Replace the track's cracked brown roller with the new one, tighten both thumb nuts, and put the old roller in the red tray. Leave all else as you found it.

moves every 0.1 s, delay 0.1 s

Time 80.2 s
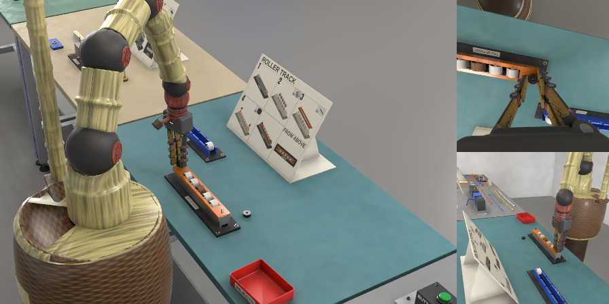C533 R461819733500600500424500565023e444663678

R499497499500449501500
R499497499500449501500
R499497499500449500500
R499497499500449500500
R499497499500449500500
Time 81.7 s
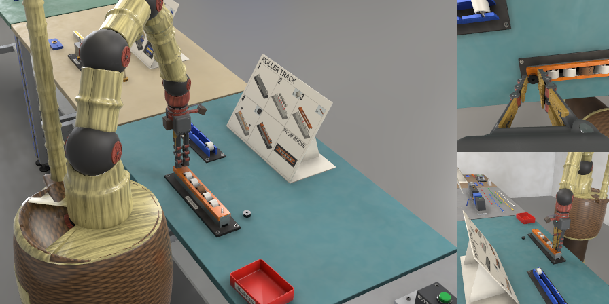C533 R461818734500600500554500416023e445663678

R499498498500470500500
R499498498500489500500
hold
hold
R500494498
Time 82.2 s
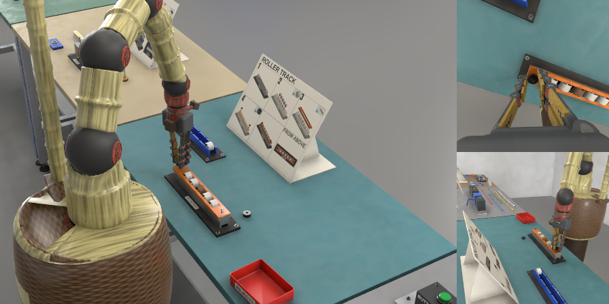C533 R461818734500600500580500440023e444662677

R500488498
R499482498500504500500
R501480499500510500500
R511484502500524500500
R523491504500538500500
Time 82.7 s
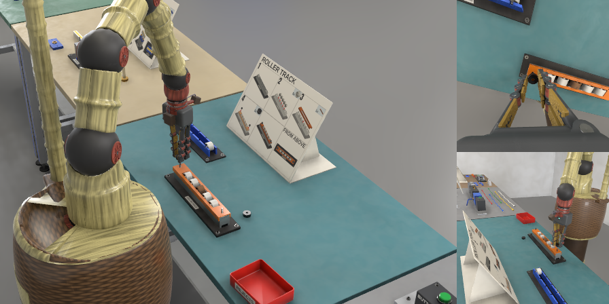C533 R461812733500600500573500432023e444658675

R533500505500546500500
R538506506500549500500
R535510506500548500500
R529513504500546499500
R521517502500544498500
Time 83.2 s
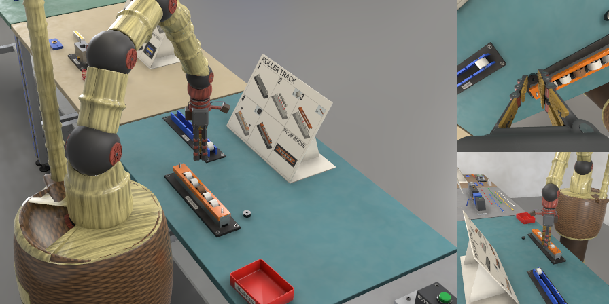C533 R479815737499600499496499400023e453663676

R515522501501543499500
R508525500501541499500
R504525499500536499500
R501522499500523499500
R499517499501511500500
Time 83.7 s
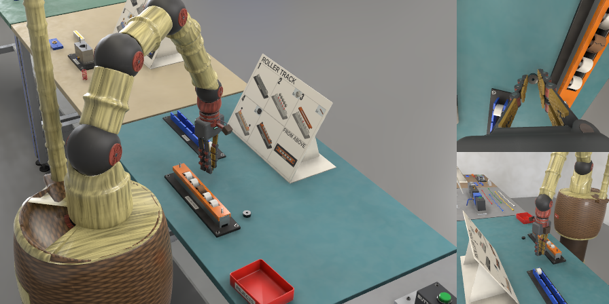C533 R485828738500600499431499428023e459673681

R499512498
R499508498
R499504498
hold
hold
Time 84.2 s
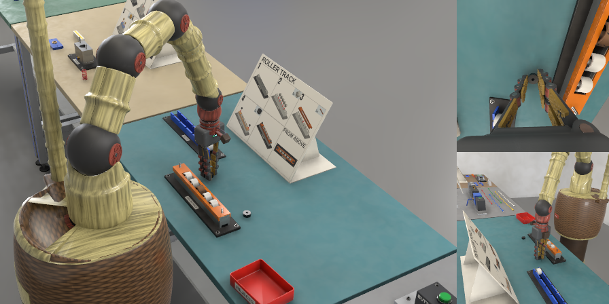C533 R485833738500600500427500432023e460678683

R500499499500500500531
hold
hold
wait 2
R499496499
R499488498
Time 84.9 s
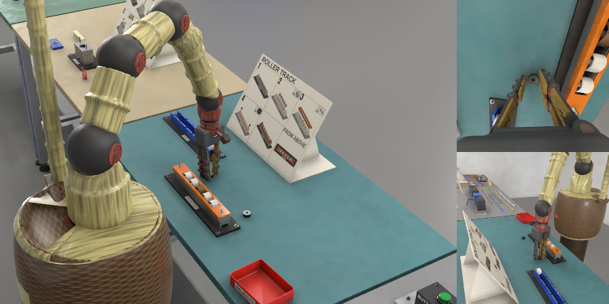C533 R485834738500600500427500432035e460679684

R499479498
R500469497500502500500
R499462494500504500500
R499460486500505500500
R498464477500505500500
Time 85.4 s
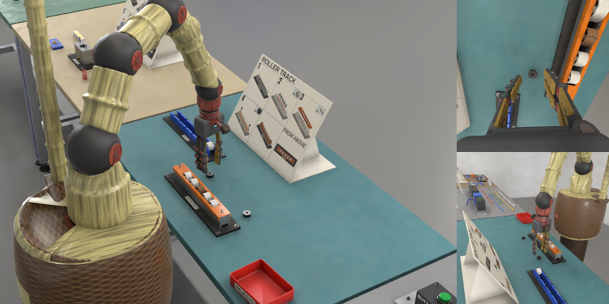C533 R485822737500600500425500434054e458670679

R497472468499506500500
R496481461499506500500
R495488454499505500500
R495491451500505500500
R495492451500505500500
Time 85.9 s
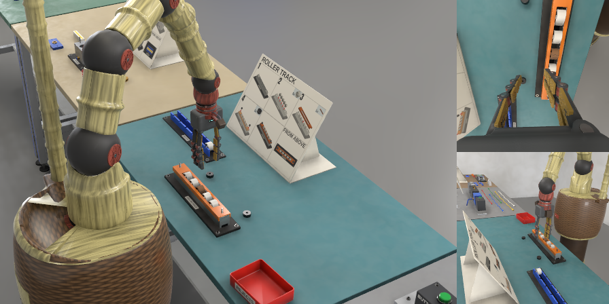C533 R484809720500600500419501442054e456655666

R495494455499505501500
R496501465499504501500
R497508477499503500500
R498511488499502500500
R499509496
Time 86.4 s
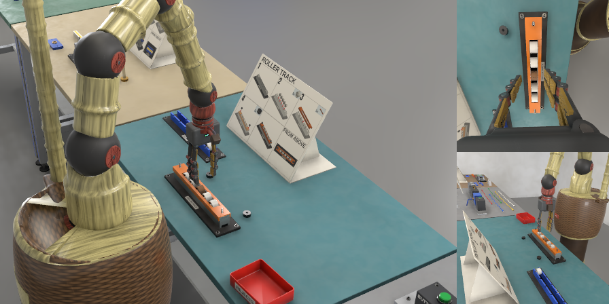C533 R481810699500600501414500448054e456649656

R499505499
hold
hold
hold
R500498498
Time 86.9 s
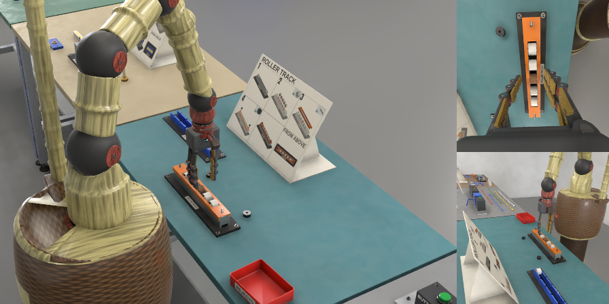C533 R481813699500600500414500449054e457651657

R500500499
R499508499
R499516498500501500500
R499520497
R499519498
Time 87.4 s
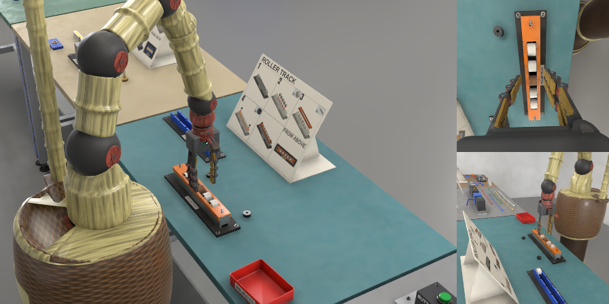C533 R481816698500600500414499449054e458654660

R499514498
R499508499
R499503498
Re503503508
hold
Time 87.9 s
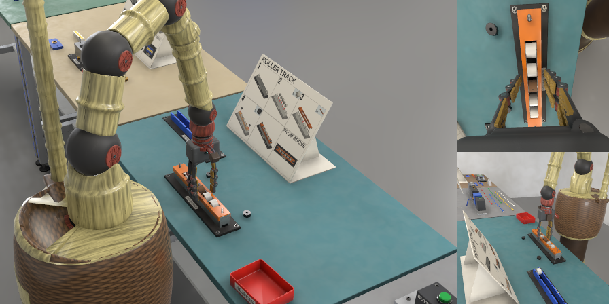C533 R481824698500600500414499450054e460659663

R500499499
R500499499500500500475
hold
hold
hold
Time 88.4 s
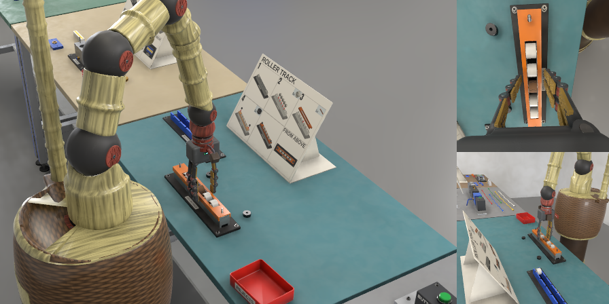C533 R481824698500600500414499450054e461659664

hold
hold
hold
hold
R500497499
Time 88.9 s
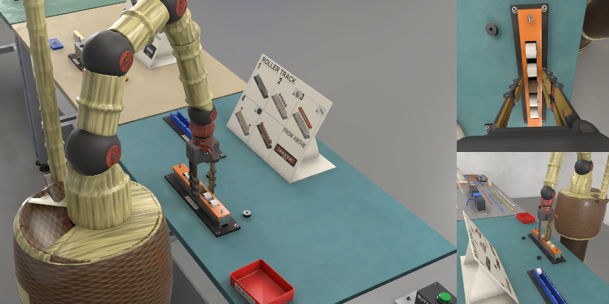C533 R481824698500600500414500450041e461659664

R500492499
R500487499
R499483499
R500480499
R504475502
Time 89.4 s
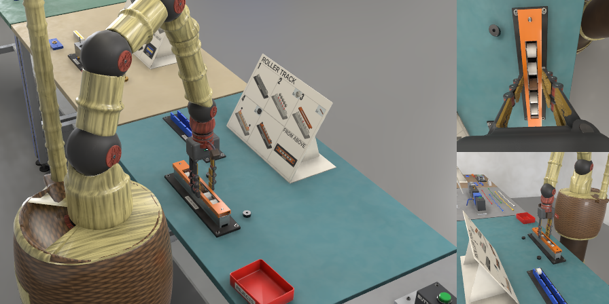C533 R481820698500600500414500450041e459656662

R512472506
R525480514500500500500
R537492521
R542499524
R542500524
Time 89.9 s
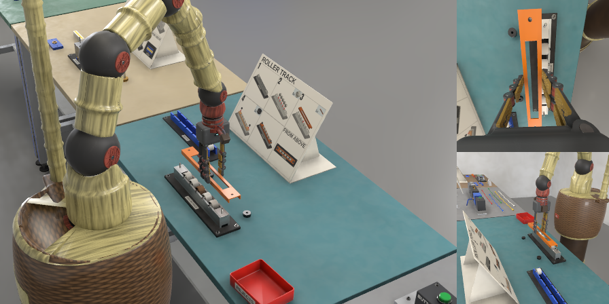C533 R491810704499600500414499450041e462653659

R538504521
R533510518
R526520514
R519529510
R510533504
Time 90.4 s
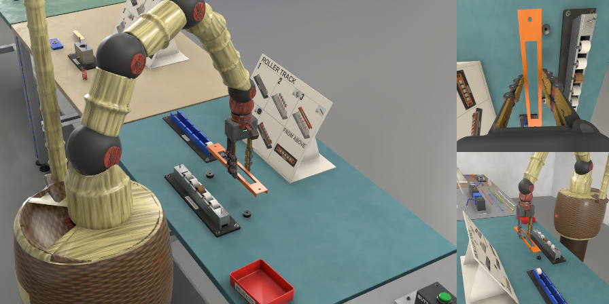C533 R511816716499600499414499450041e473664666

R503530501
R499523498
R498516498
R499510498
R499508498
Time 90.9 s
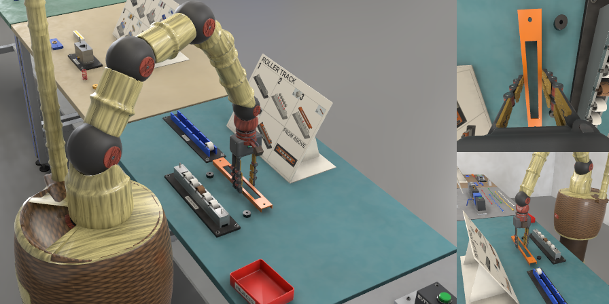C533 R514831718500600500414500450041e477675671

hold
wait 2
R499499499
R499500499500500500513
hold
hold
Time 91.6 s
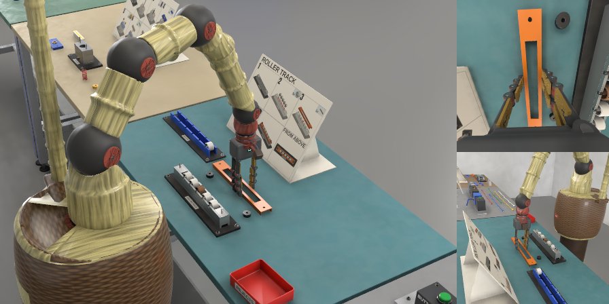C533 R514833718500600500414500450041e478677672

hold
hold
hold
R500493498
R500485498
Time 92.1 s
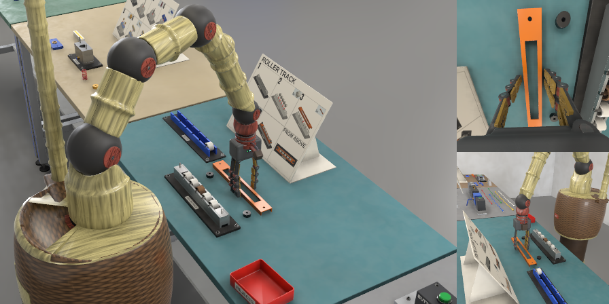C533 R514834718500600500414500450054e478678672

R499475499
R496465498
R491461496
R483462492
R475469489
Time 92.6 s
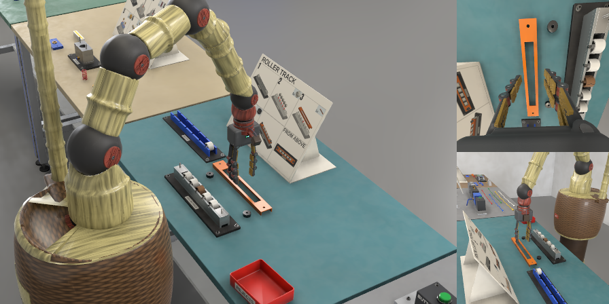C533 R511818717500600500414500450054e474667667

R469476487
R463483484
R458487482
R456489481
R459490482
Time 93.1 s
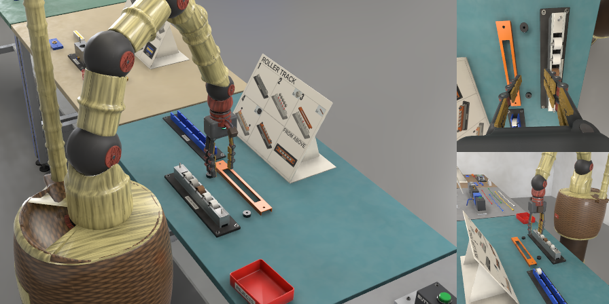C533 R492809709500600500414500450054e462653661

R466495485
R475504489
R486510494
R494511497
R499507498
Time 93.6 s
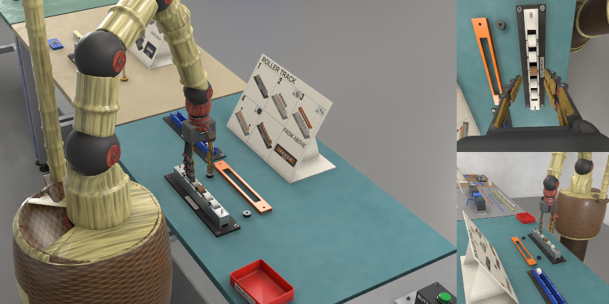C533 R479810704500600500414500450054e454650659

hold
hold
hold
hold
hold
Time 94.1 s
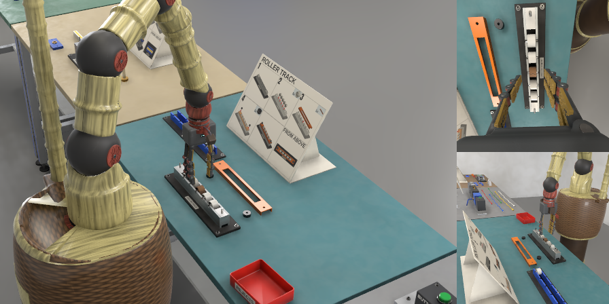C533 R479812703500600500414500450054e455651660

R499507499500500500480
R499515499
R499518498
R500516499
R500512498
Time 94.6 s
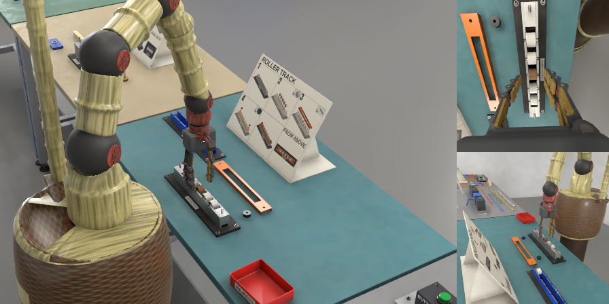C533 R479818703500600499414499450054e456655663

R499508498
R499503498
hold
hold
hold
R500498499501500500478
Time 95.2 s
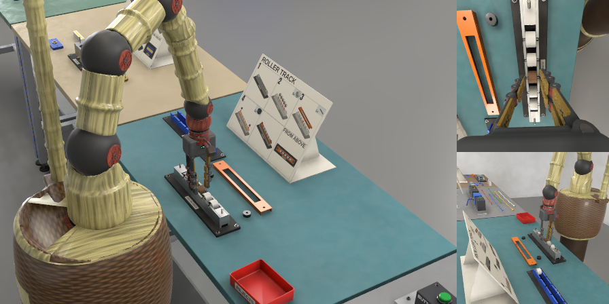C533 R478822703500600499414499450034e458658665

hold
hold
hold
hold
hold
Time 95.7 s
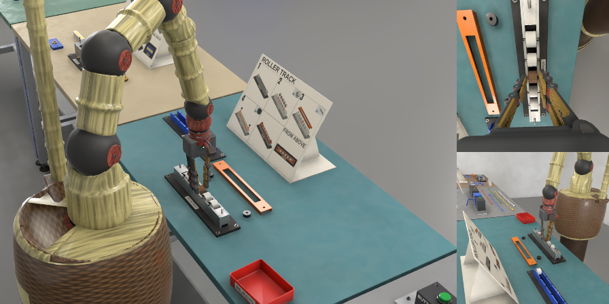C533 R479822703500600500414500450023e458658665

hold
R499498499
R499493499
R500487499500500500490
R500477499
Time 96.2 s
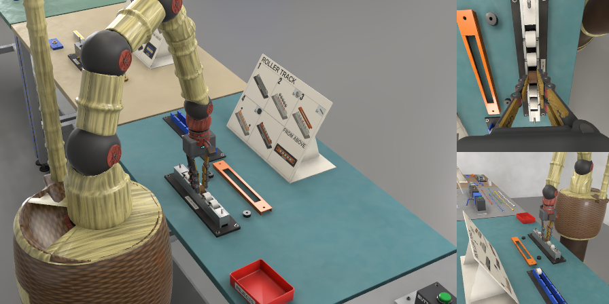C533 R478821703500600500414500450020e457657664

R501471496
R507473482
R514480467
R519489455
R522494449
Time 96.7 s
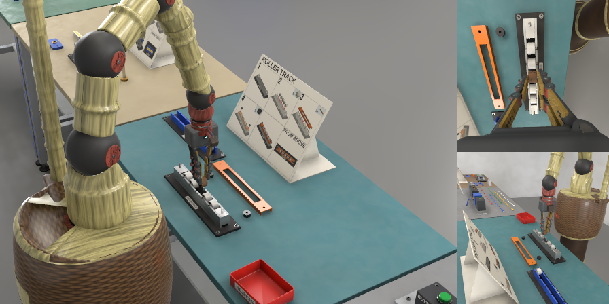C533 R481809697500600501414500450020e456648655

R523496447
R522496447
R522496447
R522496447
R522496447
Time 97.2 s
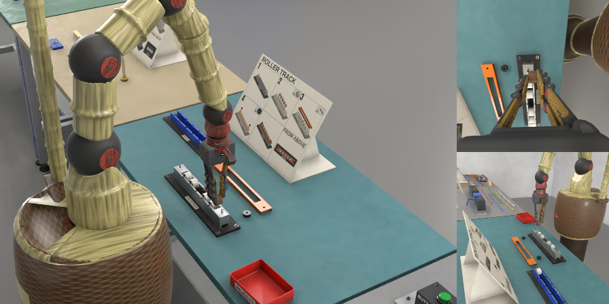C533 R494807669499600501414500450020e463643639

R522496446
R523496446
R523496446
R523496447
R523496447
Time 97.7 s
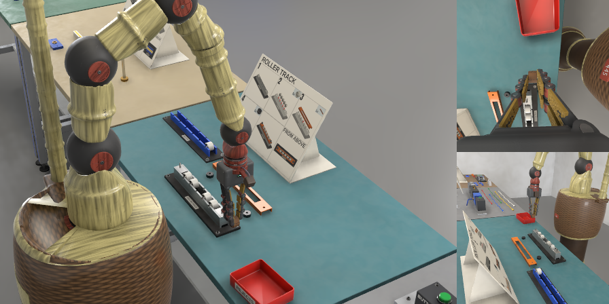C533 R506806641499600501414500450020e470641623

R523497447
R522497447
R522497449
R520497453
R516503462
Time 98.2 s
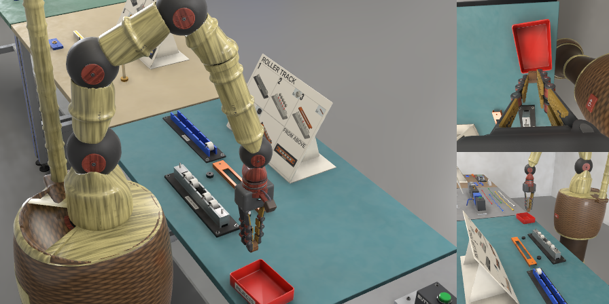C533 R518804614499600501414500450020e475641607

R511509474
R505513487
R502511496
hold
R498500501
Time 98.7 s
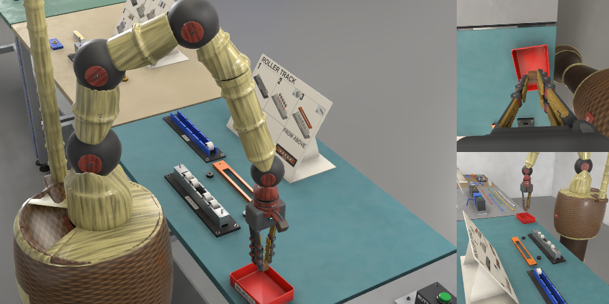C533 R524809602499600500414500450020e481645601

hold
hold
hold
hold
R500499501
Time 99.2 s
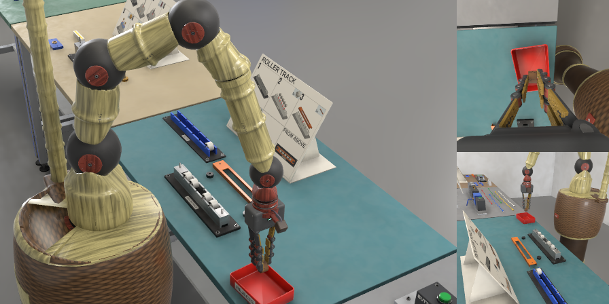C533 R523810602500600500414500450020e481645601

R499499501
hold
hold
hold
R499507501
R499518502
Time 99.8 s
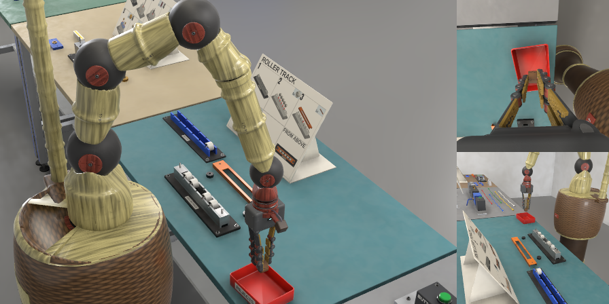C533 R523810602500600500414500450020e481646601

R499527502
R499530501
R498527500
R498522500
R499514500
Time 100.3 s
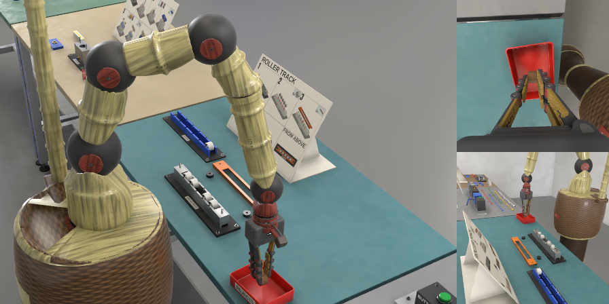C533 R524823603499600500414499450020e491656602

R498508500
R498503500
hold
hold
R499499500500500500520
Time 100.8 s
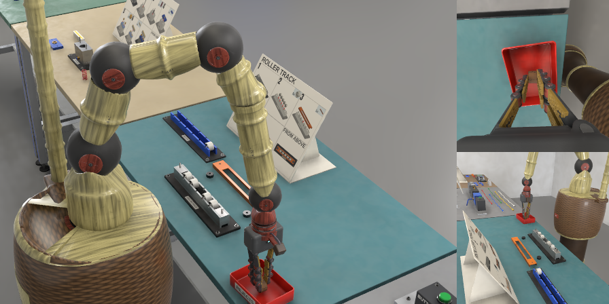C533 R523828603500600500414500450020e494660602

hold
hold
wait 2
R499497500
R499489500
R499479500
